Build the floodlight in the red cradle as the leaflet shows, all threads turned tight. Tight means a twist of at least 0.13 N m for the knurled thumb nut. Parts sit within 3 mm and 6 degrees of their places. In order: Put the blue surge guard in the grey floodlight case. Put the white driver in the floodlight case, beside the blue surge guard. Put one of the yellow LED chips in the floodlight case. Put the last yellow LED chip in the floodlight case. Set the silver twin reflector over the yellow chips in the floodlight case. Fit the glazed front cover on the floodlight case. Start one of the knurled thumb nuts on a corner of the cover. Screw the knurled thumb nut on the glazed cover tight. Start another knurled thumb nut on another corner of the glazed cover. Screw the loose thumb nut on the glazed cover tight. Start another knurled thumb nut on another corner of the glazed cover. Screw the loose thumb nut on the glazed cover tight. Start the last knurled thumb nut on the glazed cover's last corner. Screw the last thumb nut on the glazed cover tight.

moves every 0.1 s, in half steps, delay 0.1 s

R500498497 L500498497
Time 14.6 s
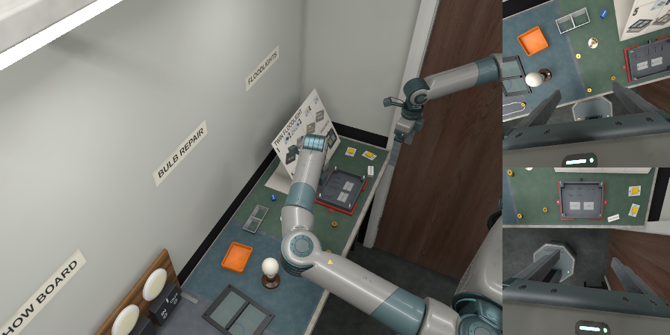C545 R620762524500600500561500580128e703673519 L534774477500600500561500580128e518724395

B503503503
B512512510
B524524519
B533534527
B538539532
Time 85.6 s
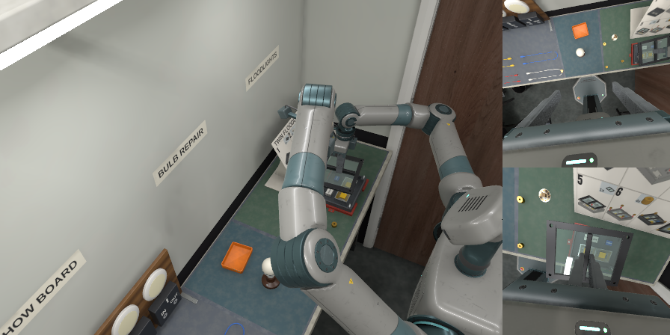C545 R572794537500600499544501590011e657739539 L527698430500600500549500587128e514659350

R531616534501512499500
R514608511
R504584501
R501552499501500501500
R501528496
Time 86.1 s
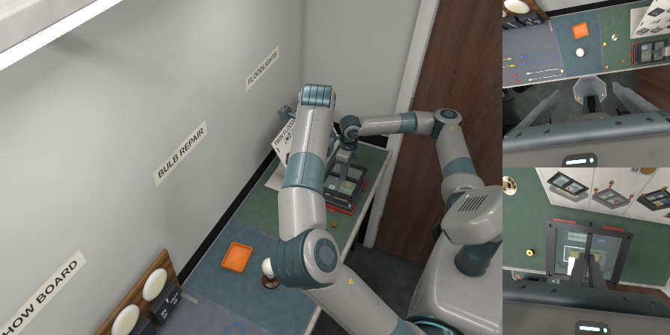C545 R576812542501600500549500587011e661743538 L526698430500600500549500587128e514659350

R503514497
hold
hold
hold
R500496497
hold
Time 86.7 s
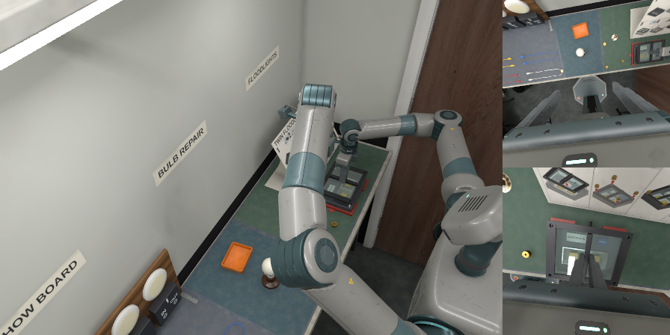C545 R576816542500600500548500587011e662744538 L526698430500600500549500587128e514659350

hold
hold
hold
R499494493
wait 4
R501496496
R501500496
R501504496
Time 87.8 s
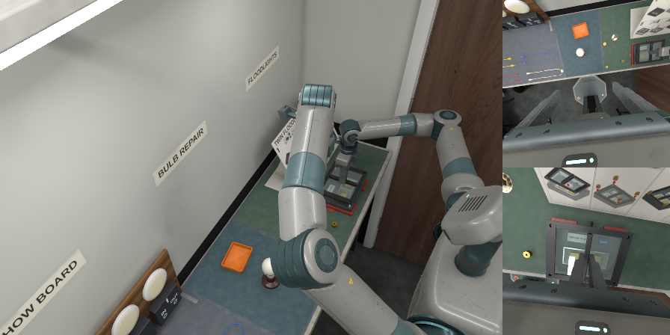C545 R576816542500600500548500587011e661744538 L526698430500600500549500587128e514659350

R501506496
R501508496
R500508497
R500510497
R500510497
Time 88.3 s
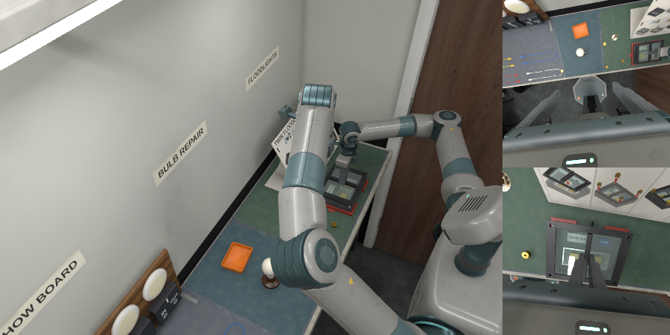C545 R576818541500600500548500587011e661745538 L526698430500600500549500587128e514659350

R500510497
R500508497
R500508497
R501508499
R501506499
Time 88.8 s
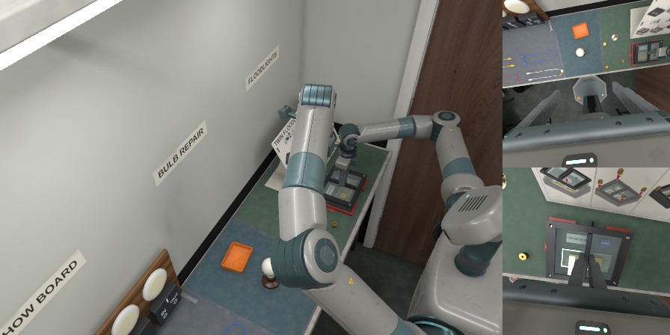C545 R576821541500600500548500587011e661746538 L526698430500600500549500587128e514659350

R501504499
hold
hold
hold
R501498496500500500510
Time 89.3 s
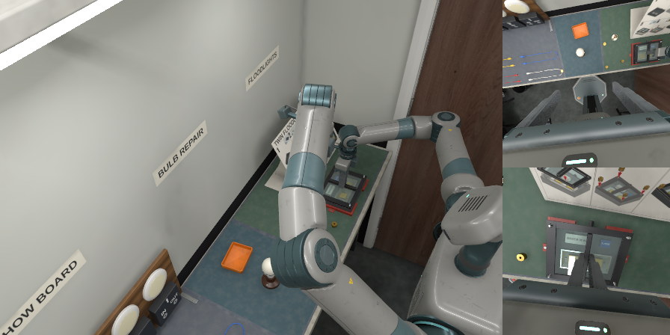C545 R576822542500600500548500587011e661746538 L526698430500600500549500587128e514659350

R500498497500500500508
hold
hold
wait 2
R500480497
R499462490500496500520
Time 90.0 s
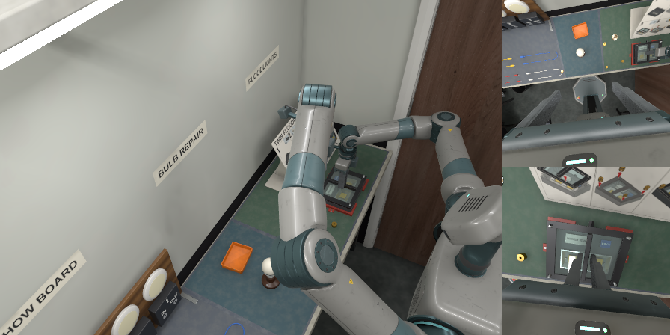C545 R576822542500600500548500587019e661746538 L526698430500600500549500587128e514659350

R490438465500478500500
R480430432500456500500
R466442390500426500500e455486508
R455464356500404500500
R450484333500388500500
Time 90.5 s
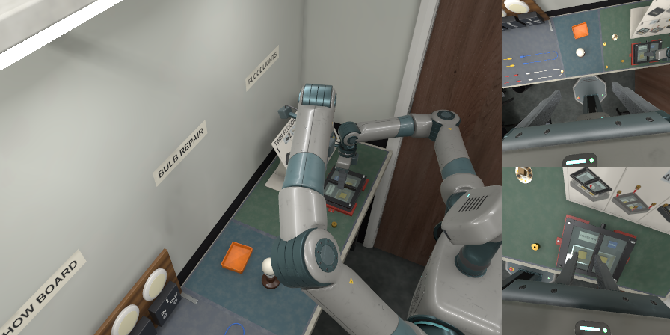C545 R573813533500600500531500595039e658744538 L527698430500600500549500587128e514659350

R450498327500384500500
R455524344500396500500
R464550370500414500500
R476564414499444499500
R489564452
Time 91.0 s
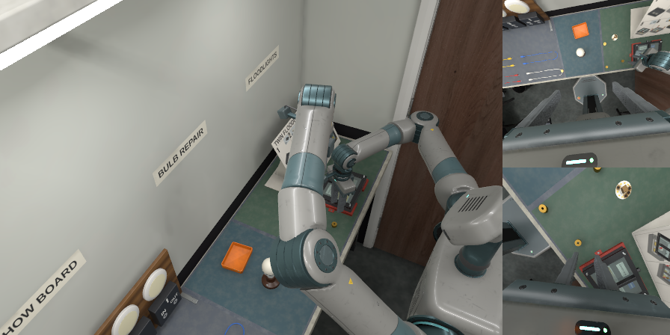C545 R564814503500600501460499592039e640747540 L526698429500600500549500587128e514658350

R497548480499488501500e484520496
R500534492e499512499
R501518496e499504499
R500508497
hold
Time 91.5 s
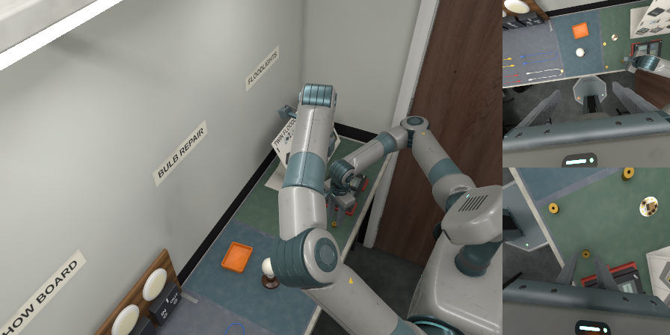C545 R562824497500600500448500586039e636751539 L527698430500600500549500587128e514658350

hold
hold
R501498499
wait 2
R501510496
R501524496
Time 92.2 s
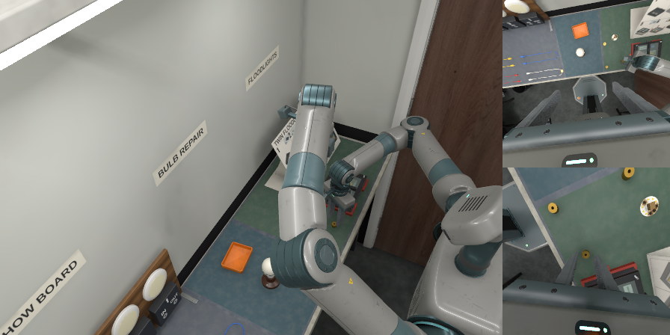C545 R562824497500600500449500586039e636751539 L526698430500600500549500587128e514658350

R501534496
R501534496
R501526496
R500518497
R500510497
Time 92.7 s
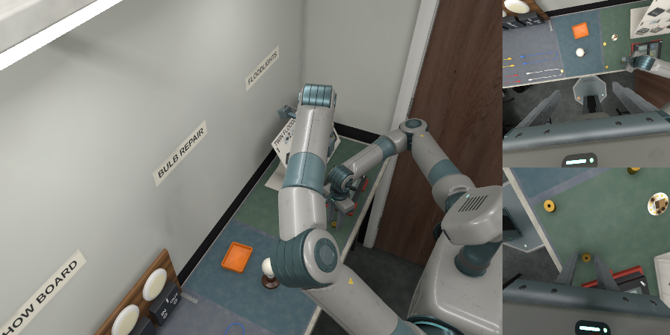C545 R562830497500600500449500586039e636754539 L526698430500600500549500587128e514658350

R500506497
hold
hold
hold
R501498499500500500476
hold
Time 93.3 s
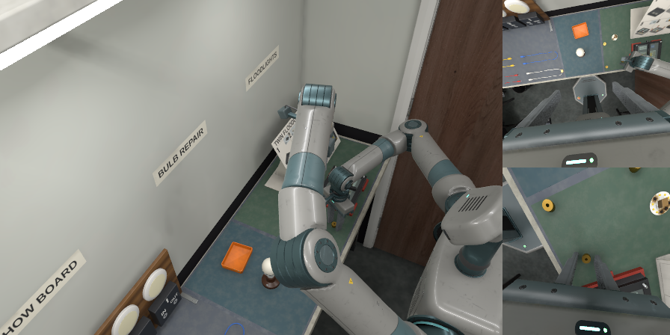C545 R562832497500600500449500586039e635755539 L526698430500600500549500587128e514658350

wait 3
R500498497500500500492
hold
hold
R500480497
R500458497
R501414499
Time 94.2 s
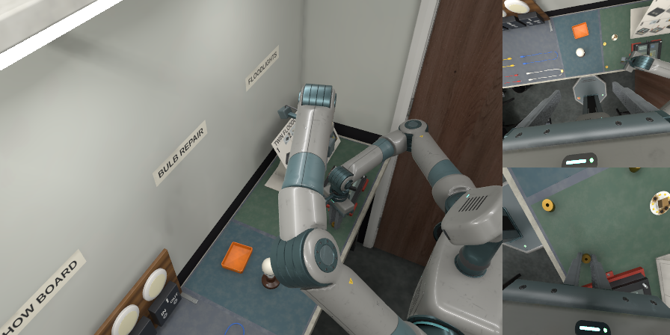C545 R562832497500600500449500586021e636754539 L526698430500600500549500587128e514658350

R503382506501494499500
R508378542501470499500
R514396582501440499500
R519432616500418500500e566460502
R522464633500406500500
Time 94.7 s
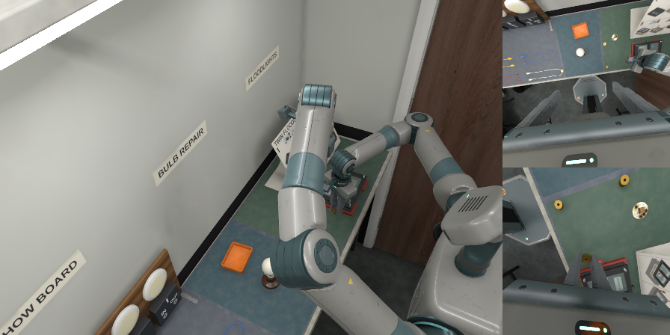C545 R563813502500600500438500578021e639746540 L526698429500600500549500587128e514658350

R524484640500402500500
R522494641501398501500
R522496644501396501500
R522498644504396501500
R524498646504396501500
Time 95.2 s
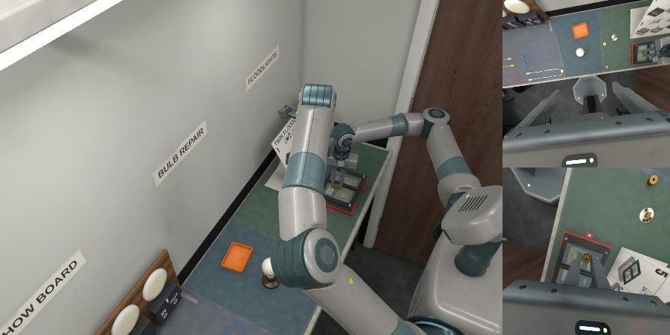C545 R567808529500600499403501524021e651743539 L526698430500600500549500587128e514658350

R524498646504396501500
R525498647503396500500e503494500
R522500630503406500500
R518502606503424500500
R513504572503446500500
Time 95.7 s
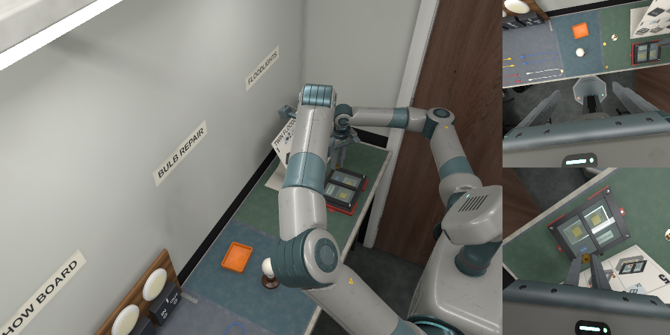C545 R571809558500600499410500456021e654742539 L527698430500600500549500587128e514658350

R508504545503466500500
R504504524503480500500
R501502510
hold
hold
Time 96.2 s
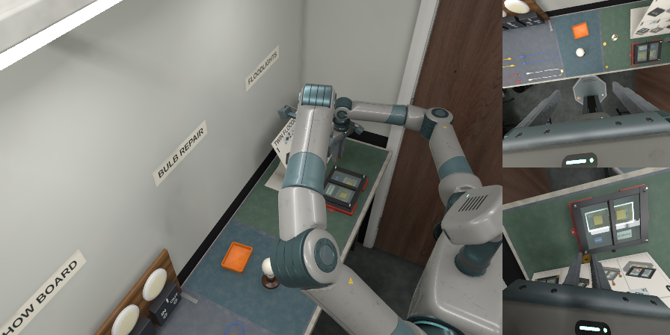C545 R573810569500600500424500435021e653742539 L526698430500600500549500587128e514658350

R500498497
hold
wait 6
R501508499
R501522499
R501536499
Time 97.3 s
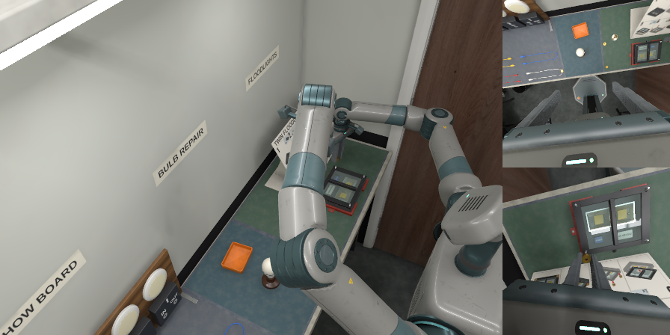C545 R573811569500600500424500434021e653743539 L526698430500600500549500587128e514658350

R501546499
R503542497
R501534499
R501522496
R500514497
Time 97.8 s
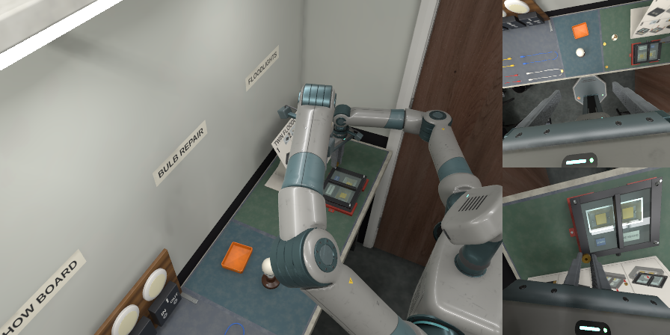C545 R573819569500600500424500435021e653745539 L526698430500600500549500587128e514658350

R500506497
hold
hold
hold
R500502497
R500504497500504500500
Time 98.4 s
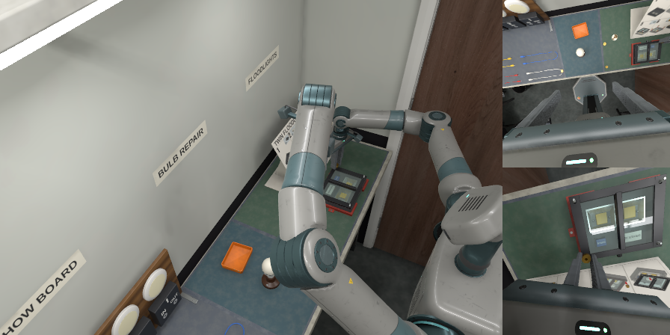C545 R573821569500600500424500434021e653746539 L526698430500600500549500587128e514658350

R500504497500528500500
R501502499500558500500
R501500499500594500500e497496500
R501498499500622500500
R501498499500640500500
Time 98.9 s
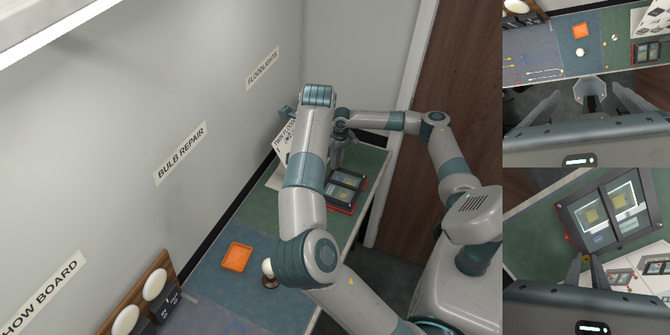C545 R573822569500600500407500462021e653746539 L527698430500600500549500587128e514658350

R501498499500650500500
R501498499500652500500
R501498499500654500500
R501498499500654500500e497500500
R500498497500654500500
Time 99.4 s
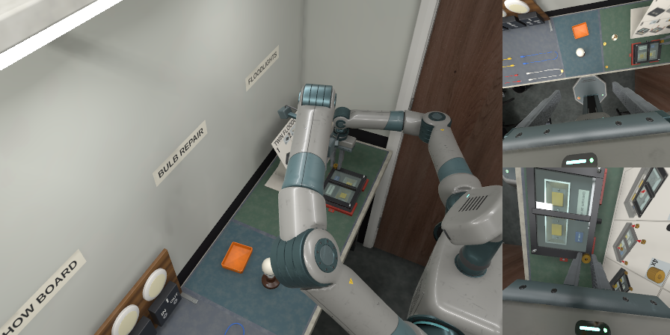C545 R573822569500600500419500559021e653746539 L527698430500600500549500587128e514658350

R500498497500654500500
R500498497500654500500
R500498497500654500500
R500498497500654500500e497502500
R500498497500654500500
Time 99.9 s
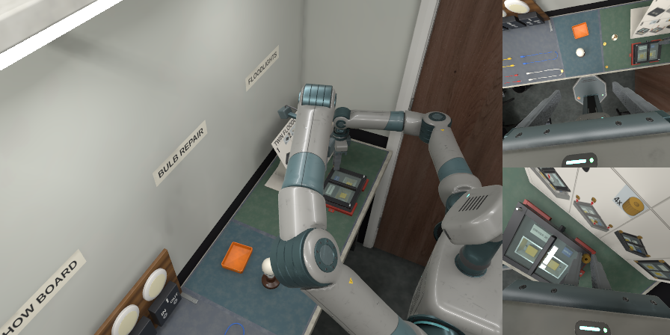C545 R573822569500600500510500599021e653747539 L527698430500600500549500587128e514658350

R500498497500654500500
R500498497500654500500
R500498497500652500500e493498501
R500498497500652500500
R500498497500654500500
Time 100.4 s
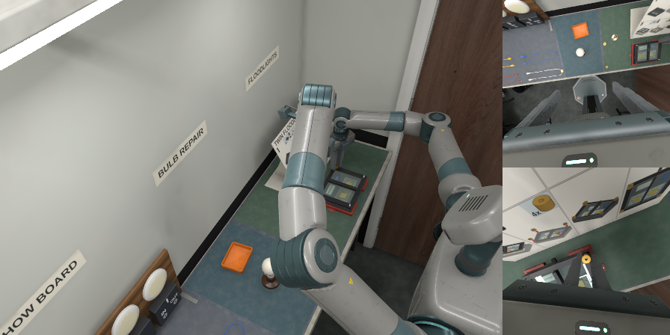C545 R573822569500600500591500541021e653747539 L527698430500600500549500587128e514658350

R501498499500654500500
R501498499500654500500
R501498499500654500500e493498501
R501498499500654500500
R501498499500654500500
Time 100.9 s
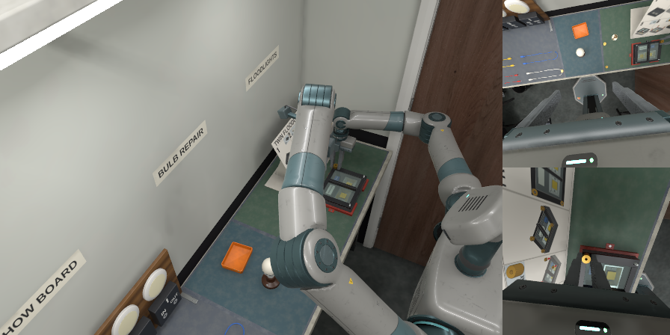C545 R573822569500600500581500442021e653747539 L526698430500600500549500587128e514658350

R501498499500648500500
R501498499500622500500
R501498499500588500500
R501498499500550500500
R501498499500524500500
